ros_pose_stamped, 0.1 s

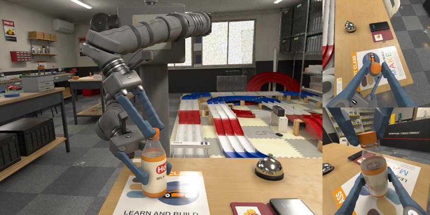R 675 -6 764, 75 59 -30, 62 -78 0, 60. L 672 -7 881, 25 51 -83, 89 -45 -1, 31. Camera 1216 1 1049, -98 3 -21, 3 100 -3
right_pose: {position: {x: 0.6751, y: -0.0059, z: 0.7640}, orientation: {x: -0.763, y: -0.266, z: -0.557, w: 0.193}}
right_gripper: {position: 0.0596}
left_pose: {position: {x: 0.6724, y: -0.0072, z: 0.8810}, orientation: {x: -0.815, y: -0.499, z: -0.249, w: 0.159}}
left_gripper: {position: 0.0312}

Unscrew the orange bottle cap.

right_pose: {position: {x: 0.6747, y: -0.0065, z: 0.7641}, orientation: {x: -0.763, y: -0.265, z: -0.556, w: 0.194}}
right_gripper: {position: 0.0550}
left_pose: {position: {x: 0.6719, y: -0.0067, z: 0.8800}, orientation: {x: -0.804, y: -0.513, z: -0.252, w: 0.162}}
left_gripper: {position: 0.0544}
